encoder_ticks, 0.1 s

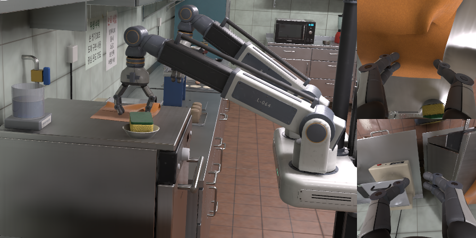R joints 12 122 118 1 -115 -97, 530 -266 1252, 12 -1 -99, 8 100 0, 28, tips 0 -23 146, 12 22 147, -12 22 147. L joints -10 111 208 0 -111 6, 631 74 1194, 1 0 -100, -100 5 0, 70, tips 0 44 145, 12 -43 147, -12 -43 147. Torso joints 704. Camera 293 1806 1632, 11 -96 -25, -99 -12 4
2183,3432,118,2062,743,949,28,0,-23,146,12,22,147,-12,22,147,1940,3312,208,2044,788,2121,70,0,44,145,12,-43,147,-12,-43,147,704

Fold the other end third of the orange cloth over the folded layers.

2183,3432,118,2062,743,949,28,0,-24,146,12,21,147,-12,22,147,1940,3310,207,2044,789,2120,71,0,45,146,12,-43,147,-12,-43,147,704
